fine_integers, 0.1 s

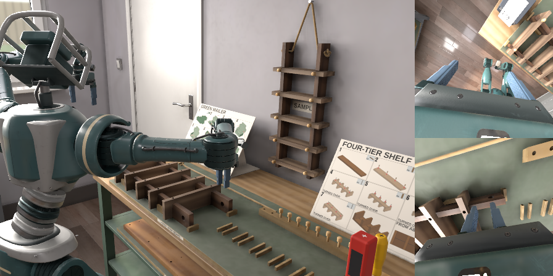R 415 -406 114, 0 0 -100, -40 -91 0, 28. L 408 254 356, 0 0 -100, 0 -100 0, 110. Base. Camera -692 -939 643, 84 46 -28, 48 -88 0
41510,-40623,11430,-30728,6474,-32,2829,40792,25406,35595,31404,10,5,11000,0,0,0

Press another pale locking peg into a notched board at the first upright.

41284,-46295,11330,-30770,6488,-59,2829,40794,25405,35599,31410,9,7,11000,-2,-6,0
